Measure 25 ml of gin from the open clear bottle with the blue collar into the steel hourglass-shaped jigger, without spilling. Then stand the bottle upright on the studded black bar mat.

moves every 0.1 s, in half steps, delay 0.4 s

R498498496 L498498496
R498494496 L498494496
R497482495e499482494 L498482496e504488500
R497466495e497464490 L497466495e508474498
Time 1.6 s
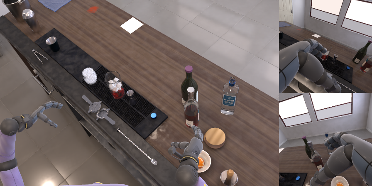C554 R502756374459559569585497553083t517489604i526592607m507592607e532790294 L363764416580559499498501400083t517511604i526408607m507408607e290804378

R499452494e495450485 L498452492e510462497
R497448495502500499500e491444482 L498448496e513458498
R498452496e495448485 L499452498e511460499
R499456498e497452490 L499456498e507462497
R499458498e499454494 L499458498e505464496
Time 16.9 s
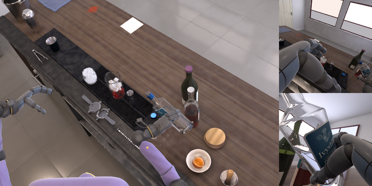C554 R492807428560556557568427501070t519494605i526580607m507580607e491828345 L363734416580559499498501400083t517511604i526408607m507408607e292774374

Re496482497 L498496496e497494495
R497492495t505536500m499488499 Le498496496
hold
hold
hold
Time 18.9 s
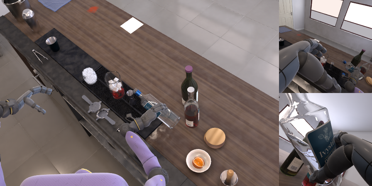C554 R474821445572556541554418517070t521495605i526580607m507580607e470818355 L363734417580560499498501400083t517511604i526408607m507408607e289771371

hold
hold
hold
hold
R498492496
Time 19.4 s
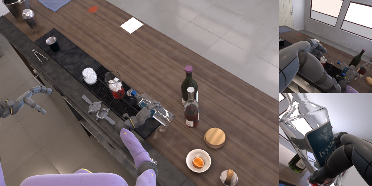C554 R469826451576554536549416523070t520495605i526580607m507580607e459813361 L363734417580560499498501400083t517511604i526408607m507408607e289771371

R499492498499500498500t500534501
R500492500498500496500
R498494501498500496500
R499494503497500495500
R500494504495500494500
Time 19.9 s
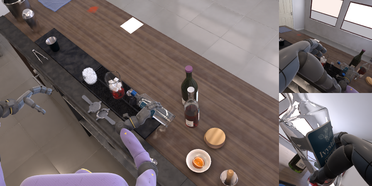C554 R469826451576554536548416524070t520495605i526580607m507580607e459813361 L363734417580560499498501400083t517511604i526408607m507408607e289771371

R501492506494500492500
R501494506494500492500
R500494504493500490500
R500494504494500492500
R500492504495500494500
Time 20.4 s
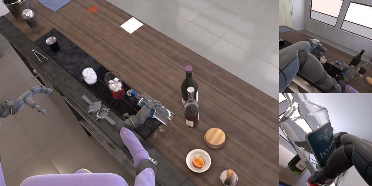C554 R469827453579551534544414527070t519494605i526580607m507580607e457811363 L363734417580560499498501400083t517511604i526408607m507408607e289771371

R501494502495500494500
hold
R498492496499500498500
hold
hold
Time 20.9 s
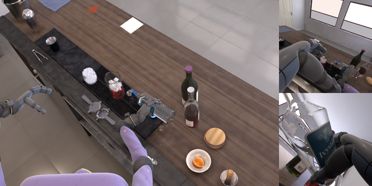C554 R469827455583547531537413532070t519494605i526580607m507580607e454808365 L363734417580560499498501400083t517511604i526408607m507408607e289771371

R500492496
hold
hold
hold
hold
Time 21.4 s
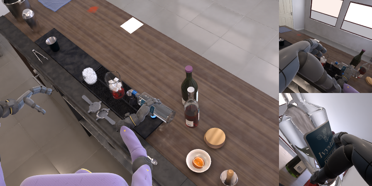C554 R469827456583546530537413533070t519494605i526580607m507580607e454808366 L363734417580560499498501400083t517511604i526408607m507408607e289771371

R502492495
hold
hold
hold
hold
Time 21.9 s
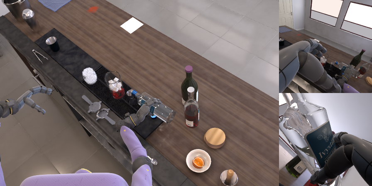C554 R469827456583546531537413532070t519494605i526580607m507580607e454808366 L363734417580560499498501400083t517511604i526408607m507408607e289771371

hold
hold
hold
hold
hold
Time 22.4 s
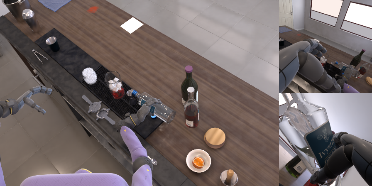C554 R470827455583546530537413532070t519494605i526580607m507580607e454808365 L363734417580560499498501400083t517511604i526408607m507408607e289771371

hold
Rt503535501
hold
hold
hold
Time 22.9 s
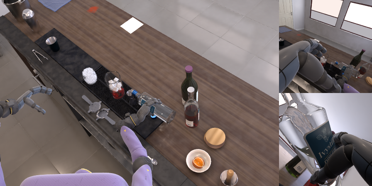C554 R470827455583546530537413532070t519494605i526580607m507580607e454808365 L363734417580560499498501400083t517511604i526408607m507408607e289771371

hold
hold
hold
hold
hold
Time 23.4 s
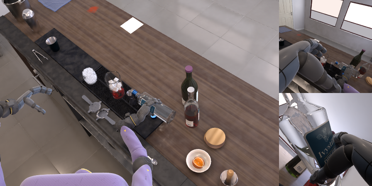C554 R470827455583546530537413532070t520494605i526580607m507580607e454808365 L363734417580560499498501400083t517511604i526408607m507408607e289771371

hold
R497492495
R497492493499500498500
R495490494
R495488494498500496500
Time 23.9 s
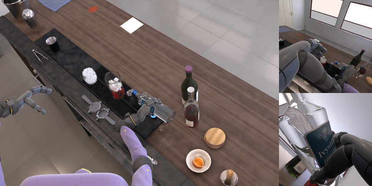C554 R470827455583546530537413532070t520494605i526580607m507580607e454808365 L363734417580560499498501400083t517511604i526408607m507408607e289771371

R495486494498500496500
R495486494498500496500
R497488495t501535501
R499488494499500498500
R500488496497500499500
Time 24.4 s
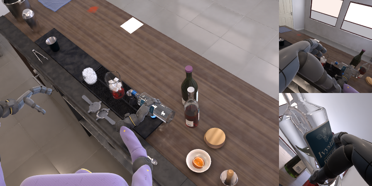C554 R468826455584545530535412534070t520494605i526580607m507580607e454808365 L363734417580560499498501400083t517511604i526408607m507408607e289771371

R500488496
hold
hold
hold
hold
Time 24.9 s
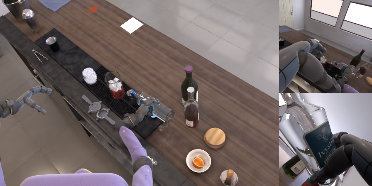C554 R468825455585544529533413536070t519494605i526580607m507580607e455808365 L363734417580560499498501400083t517511604i526408607m507408607e289771371

hold
hold
hold
hold
hold
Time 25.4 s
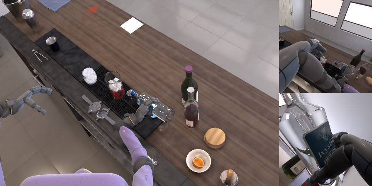C554 R468825455585544529533413536070t519494605i526580607m507580607e455808365 L363734417580560499498501400083t517511604i526408607m507408607e289771371

hold
hold
hold
hold
hold
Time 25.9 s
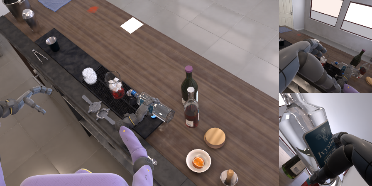C554 R468825455585544529533413536070t519494605i526580607m507580607e455808365 L363734417580560499498501400083t517511604i526408607m507408607e289771371

hold
hold
hold
hold
hold
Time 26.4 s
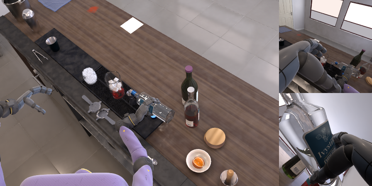C554 R468825455585544529533413536070t519494605i526580607m507580607e455808365 L363734417580560499498501400083t517511604i526408607m507408607e289771371

hold
hold
hold
hold
hold
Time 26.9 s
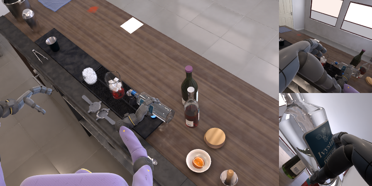C554 R468825455585544529533413536070t519494605i526580607m507580607e455808365 L363734417580560499498501400083t517511604i526408607m507408607e289771371

hold
R499490494499500498500
hold
R500492496
hold
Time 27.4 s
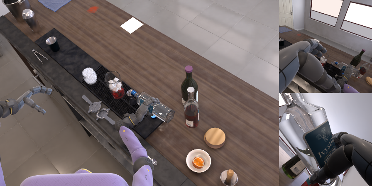C554 R468825455585544529533413536070t519494605i526580607m507580607e455808365 L363734417580560499498501400083t517511604i526408607m507408607e289771371

hold
hold
hold
hold
hold
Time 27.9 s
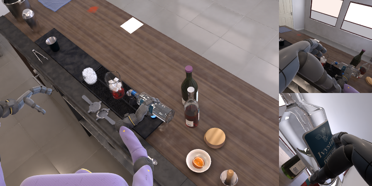C554 R468824455585544528532413536070t519494605i526580607m507580607e455808365 L363734417580560499498501400083t517511604i526408607m507408607e289771371

hold
Rt500534501
hold
hold
hold
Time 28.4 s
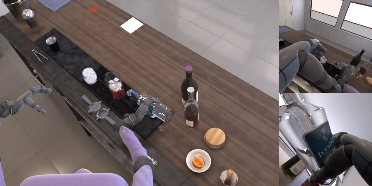C554 R468824455585544528532413536070t519494605i526580607m507580607e455808365 L363734417580560499498501400083t517511604i526408607m507408607e289771371

hold
R497490495
hold
Rt503534501
hold
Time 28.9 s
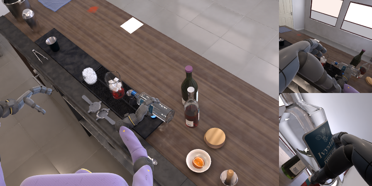C554 R468824455585544528532413536070t518494605i526580607m507580607e455808365 L363734417580560499498501400083t517511604i526408607m507408607e289771371

hold
hold
R500492496
hold
hold
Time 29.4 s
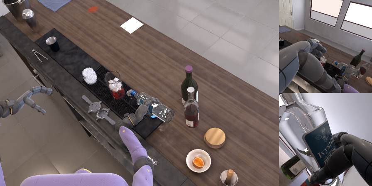C554 R468824454585544528532413536070t519494605i526580607m507580607e455808365 L363734417580560499498501400083t517511604i526408607m507408607e289771371

hold
hold
hold
hold
hold
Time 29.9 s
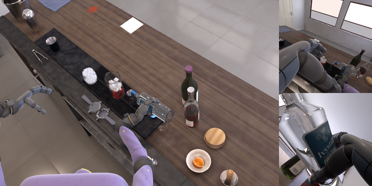C554 R468824455585544528532413536070t519494605i526580607m507580607e455808365 L363734417580560499498501400083t517511604i526408607m507408607e289771371

hold
hold
hold
hold
hold
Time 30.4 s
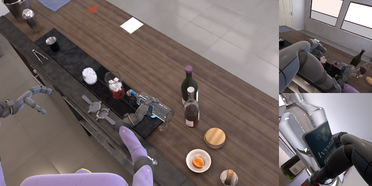C554 R468824455585544528532413536070t519494605i526580607m507580607e455808365 L363734417580560499498501400083t517511604i526408607m507408607e289771371

hold
hold
hold
hold
hold
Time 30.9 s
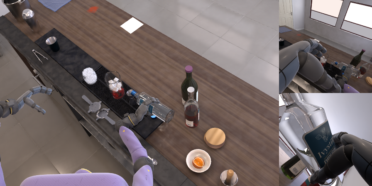C554 R468824455585544528532413536070t519494605i526580607m507580607e455808365 L363734417580560499498501400083t517511604i526408607m507408607e289771371

hold
hold
hold
hold
hold
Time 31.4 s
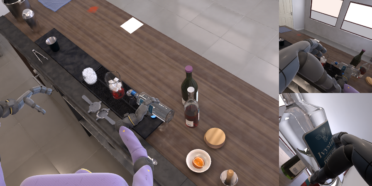C554 R468824455585544528532413536070t519494605i526580607m507580607e455808365 L363734417580560499498501400083t517511604i526408607m507408607e289771371

hold
hold
Rt503534501m499488499
hold
hold
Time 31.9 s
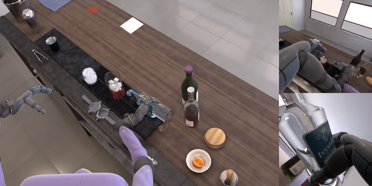C554 R468824455585544528532413536070t519494605i526580607m507580607e455808365 L363734417580560499498501400083t517511604i526408607m507408607e289771371

hold
hold
hold
hold
hold
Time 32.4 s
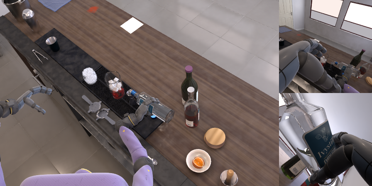C554 R468824455585544528532413536070t520494605i526580607m507580607e455808365 L363734417580560499498501400083t517511604i526408607m507408607e289771371

hold
hold
hold
hold
hold
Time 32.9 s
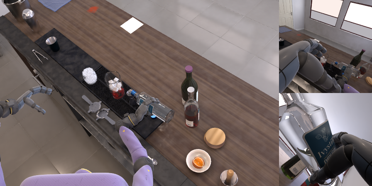C554 R468824455585544528532413536070t520494605i526580607m507580607e455808365 L363734417580560499498501400083t517511604i526408607m507408607e289771371

hold
hold
hold
hold
hold
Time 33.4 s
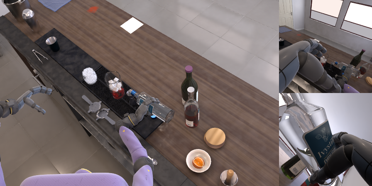C554 R468824455585544528532413536070t520494605i526580607m507580607e455808365 L363734417580560499498501400083t517511604i526408607m507408607e289771371

hold
hold
hold
hold
hold
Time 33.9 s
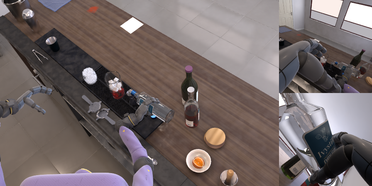C554 R468824455585544528532413536070t520494605i526580607m507580607e455808365 L363734417580560499498501400083t517511604i526408607m507408607e289771371

hold
hold
hold
hold
hold
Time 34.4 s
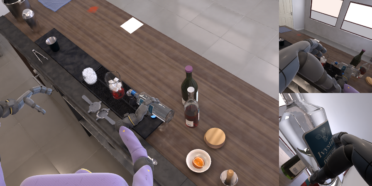C554 R468824455585544528532413536070t520494605i526580607m507580607e455808365 L363734417580560499498501400083t517511604i526408607m507408607e289771371

Rt501534501
hold
hold
hold
hold
